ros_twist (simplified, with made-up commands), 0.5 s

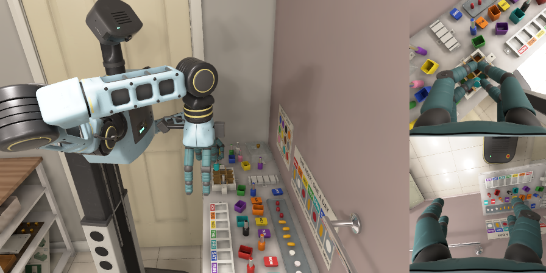R 364 -305 456, 0 0 -100, 0 100 0, 112, tips 19 -66 131, 19 66 131, -19 66 131, -19 -66 131. L 332 260 139, 48 -31 -82, -55 -84 -1, 0, tips 18 6 131, 19 -7 130, -19 -14 131, -19 11 132. Base. Camera 467 -841 831, -15 87 -46, 99 14 -5

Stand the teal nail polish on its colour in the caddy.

right_twist: {linear: {x: 0.000, y: 0.000, z: 0.000}, angular: {x: 0.00, y: 0.00, z: 0.00}}
right_gripper: {position: 0.112}
right_thumb: {thumb_x: 0.000, thumb_y: 0.000, thumb_z: 0.000}
right_index: {index_x: 0.000, index_y: 0.000, index_z: 0.000}
right_middle: {middle_x: 0.000, middle_y: 0.000, middle_z: 0.000}
right_ring: {ring_x: 0.000, ring_y: 0.000, ring_z: 0.000}
left_twist: {linear: {x: 0.002, y: -0.016, z: -0.028}, angular: {x: 0.00, y: 0.00, z: -0.05}}
left_gripper: {position: 0.000}
left_thumb: {thumb_x: 0.000, thumb_y: 0.000, thumb_z: 0.000}
left_index: {index_x: 0.000, index_y: 0.000, index_z: 0.000}
left_middle: {middle_x: 0.000, middle_y: 0.000, middle_z: 0.000}
left_ring: {ring_x: 0.000, ring_y: 0.000, ring_z: 0.000}
cmd_vel: {linear: {x: 0.000, y: 0.000}, angular: {z: 0.000}}
